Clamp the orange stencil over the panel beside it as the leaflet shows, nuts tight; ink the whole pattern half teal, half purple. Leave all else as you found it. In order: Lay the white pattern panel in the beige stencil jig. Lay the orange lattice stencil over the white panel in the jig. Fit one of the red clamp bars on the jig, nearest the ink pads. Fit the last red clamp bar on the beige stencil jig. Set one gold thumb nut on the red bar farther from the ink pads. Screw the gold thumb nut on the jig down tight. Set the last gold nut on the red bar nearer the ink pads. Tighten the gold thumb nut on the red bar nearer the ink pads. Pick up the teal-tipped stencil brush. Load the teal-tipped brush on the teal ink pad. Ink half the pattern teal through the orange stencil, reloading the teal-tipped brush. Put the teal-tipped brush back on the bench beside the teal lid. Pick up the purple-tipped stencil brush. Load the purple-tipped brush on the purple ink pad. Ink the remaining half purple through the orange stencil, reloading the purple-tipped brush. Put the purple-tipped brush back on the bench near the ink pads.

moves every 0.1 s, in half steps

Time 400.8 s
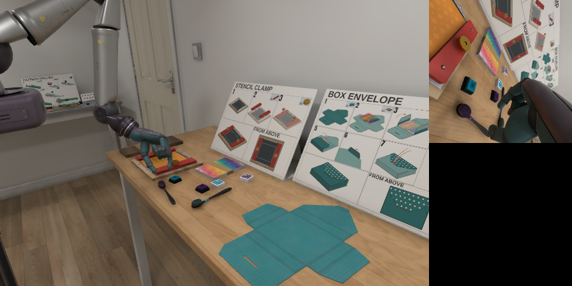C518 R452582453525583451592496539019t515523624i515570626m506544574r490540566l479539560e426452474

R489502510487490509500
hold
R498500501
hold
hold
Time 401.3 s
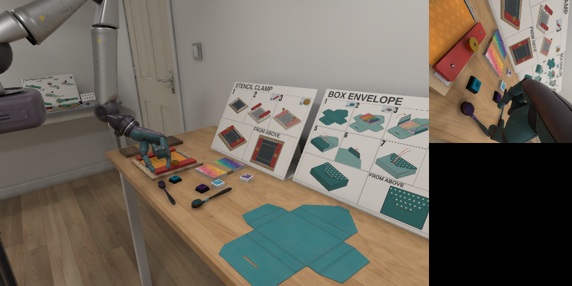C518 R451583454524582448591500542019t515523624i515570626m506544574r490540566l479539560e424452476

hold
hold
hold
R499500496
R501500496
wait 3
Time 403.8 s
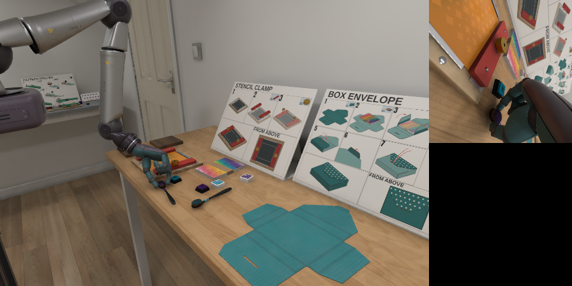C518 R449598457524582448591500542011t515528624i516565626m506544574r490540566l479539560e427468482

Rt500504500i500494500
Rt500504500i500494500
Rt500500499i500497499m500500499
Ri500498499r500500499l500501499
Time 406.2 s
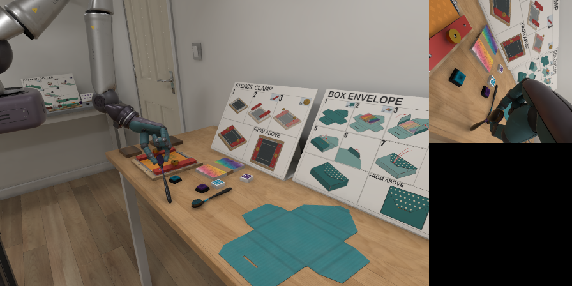C518 R453574449524582448591500542009t515529624i516561625m506544572r490541564l479539558e422443470

R499494498t501506499i501497499m500500497
R500488498504500501500i500496499m500500498r500500498l500501498
R501474496507500504500m500500498
R502456492515500506500t500504499
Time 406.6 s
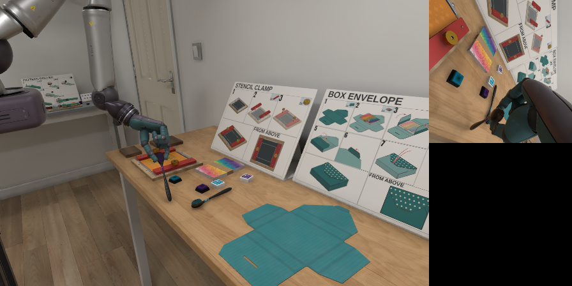C518 R454572449523584450591500542008t515530624i515561625m506544569r490541561l479540555e421440468

R504438491522498510500
R505424489528498513500
R508424492532498514500
R513430497533498517500
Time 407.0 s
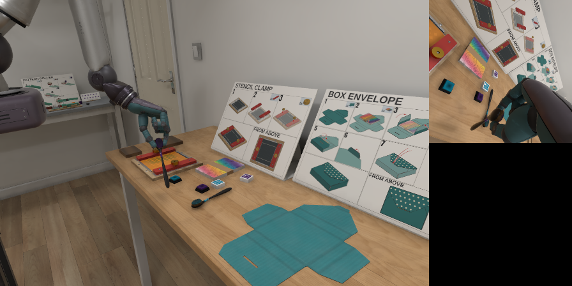C518 R455560448517592465590500543008t515530624i515561625m506544569r490541561l479540555e414425453

R519448505535496517500
R525466515534494519500
R530482522536492519500
R534492527536492519500
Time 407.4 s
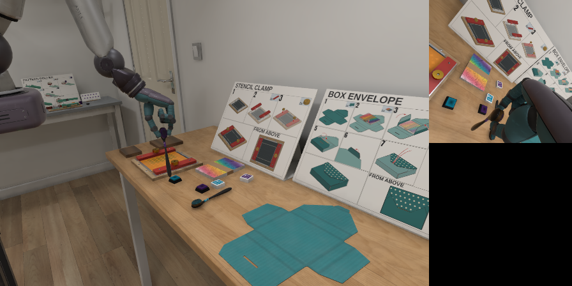C518 R459554452506599486589501546008t515530624i515561625m506544569r490541561l479540555e410418435

R536496530538492520500t501505499i501495499m500500499r500501499l500500499
R535500532538492520500t501506498i501494498r500501498
R535500532538492520500t501507498i501493498m500500498l500500498
R537500532538492520500t501508498m500500498r499501498
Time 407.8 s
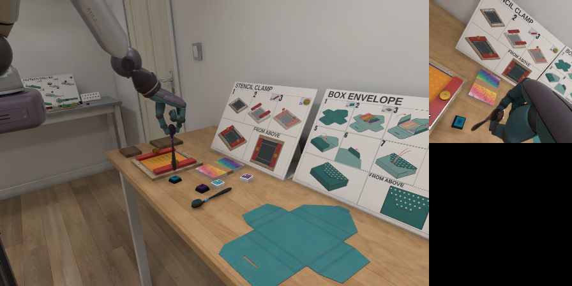C518 R464555458494600507586502551008t515530624i516561625m506544567r490542560l478540554e415424411

R538498530536492519500m500500497r499501498l500501498
R532496527535494517500
R525496523528496513500
R516498517520496509500t500505499i500495499
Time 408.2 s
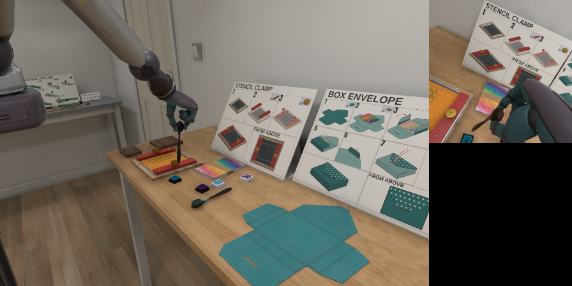C518 R470554463483595525584500554007t515530624i516561625m507544565r490542558l478541552e419440387

R509498513513496507500t500504499i500496499m500500501r500500501l501499501
R502500507507498504500m500500502r500499501
Ri501495499r500499502l501499502
Rm500500502
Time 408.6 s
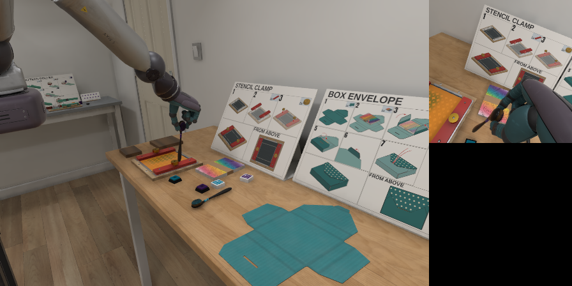C518 R471554465481594529583500555008t515530624i515561626m507544566r490541559l479540554e420446382

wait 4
R498498501
hold
hold
R496498501
hold
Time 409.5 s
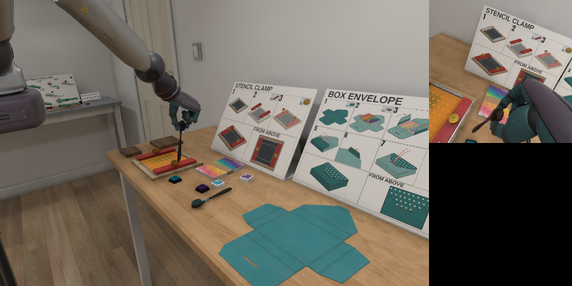C518 R470554465481594529583500555008t515530624i516561626m507544567r490541560l479540554e420446382

hold
R498504500504500501500
R500510498507500504500
R501522494516500510500
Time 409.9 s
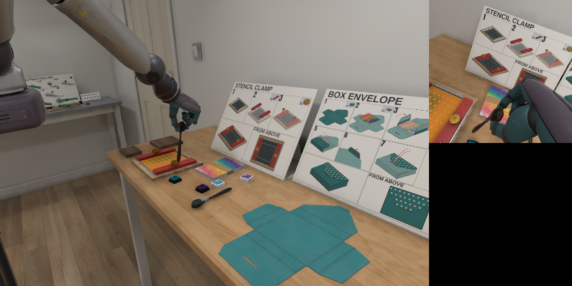C518 R471555465479593531583500555008t515530624i516561626m507544567r490541560l479540554e420448380

R504532493523500516500
R505544489528500519500
R508552485531500518500
R511560480523500514500
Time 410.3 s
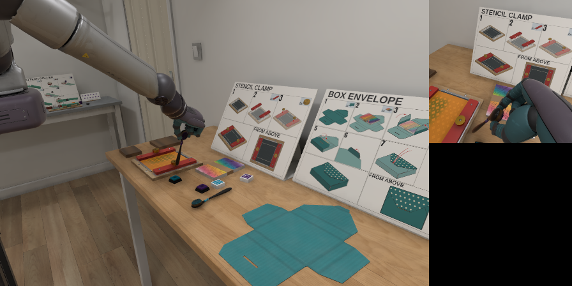C518 R472563464469584546583500555008t515530624i516561626m507544567r490541560l479540554e419469367

R515562475516500508500
R521562466503500503500
R525562459493502496500
R528560455486500490500
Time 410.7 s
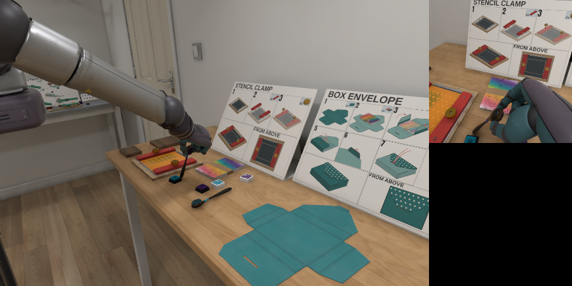C518 R476574457469582547583500555008t515530624i516561626m507544567r490541560l479540554e418485363

R528560455481500487500
R525558457479500486500
R522552462479500486500
R518540471483500487500
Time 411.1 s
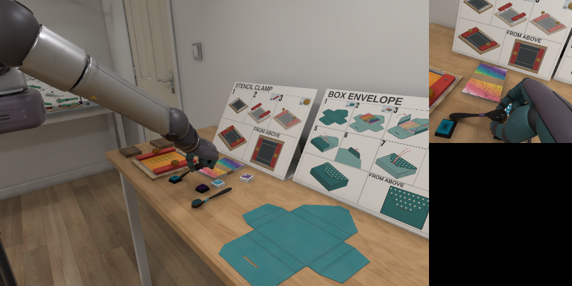C518 R481585450475590537583500555008t515530624i516561626m507544567r490541560l479540554e420487365

R511528482488500491500
R504514491
hold
R498500500498500500500
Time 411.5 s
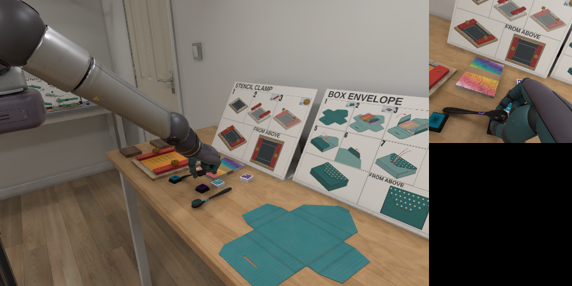C518 R482588448478592533583500555008t515530624i516561626m507544567r490541560l479540554e421487366

hold
hold
R497506503493500496500
R497514503488500491500
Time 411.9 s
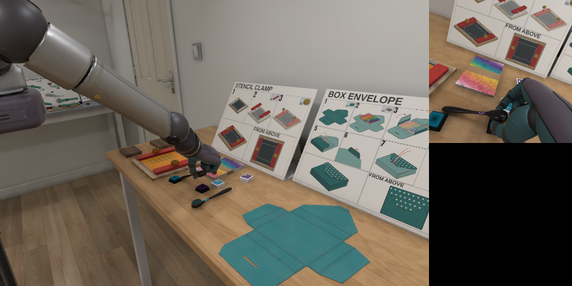C518 R482588448479593531583500555008t515530624i516561626m507544567r490541560l479540554e422485367

R497524505479500484500
R497528503474500481500
R497526503473500483500
R498518501479500486500t501503500i500497499
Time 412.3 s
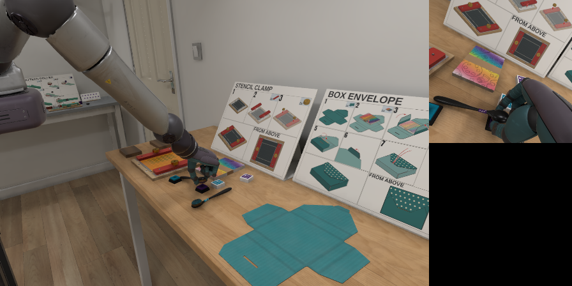C518 R482593448488598518583500555008t515530624i516561626m507544567r490541560l479540554e430476377

R498508500486500490500t500501500i500499500
Rt500499500i500501500
Rt500497500i500503500
Rt500495500i500505500
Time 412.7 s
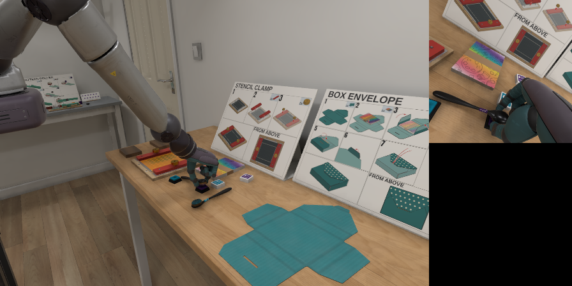C518 R482594448491599513583500555011t515528624i516563626m507544567r490541560l479540554e433472383

Rt500494500i499508500m500500502r500500502l500500502
Rt500498500i499506500l500499504
Rm500500502
Ri500500499m500500502r500500502
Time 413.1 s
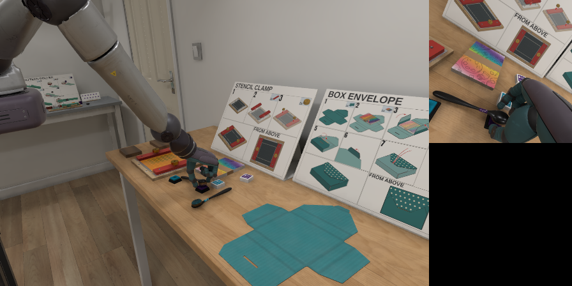C518 R482594448491599513583500555017t515525624i515569626m507544570r490541562l478539558e433471384

R497500503495500497500m500500502r500500502l501500502
R495498503487500493500m500500502r500500502
R494498507477500486500m499500502r500500502
R494496507468500480500
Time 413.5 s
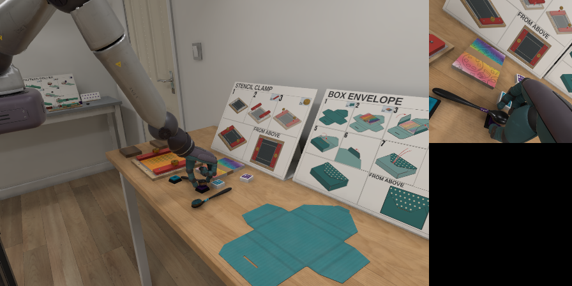C518 R482595448496600505583501555017t515525624i515569625m506544572r490541565l479539560e437466393

R494496507465500477500m500500502r500499501
R497494505463500474500
R497494503461500474500r500499501
R497496503461500474500m500500501
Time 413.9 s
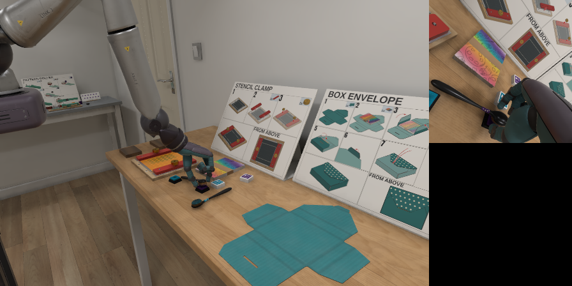C518 R482594448511598483583500556017t515525624i515569625m507544574r490540566l479539560e442457423

R495498503461500474500
R495500503463500476500
R495500503468500480500
R496500501475502485500
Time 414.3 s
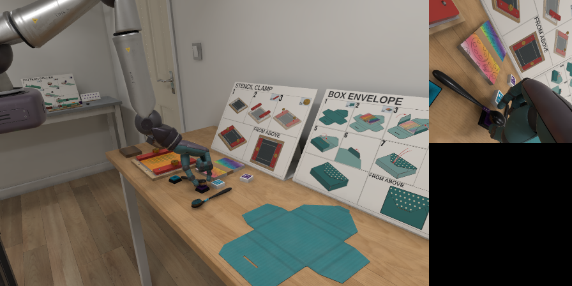C518 R482594448524590464583500555017t515525624i515569625m506544574r490540566l479539560e440458448

R496500499486502490500
R498498500493500496500
hold
hold
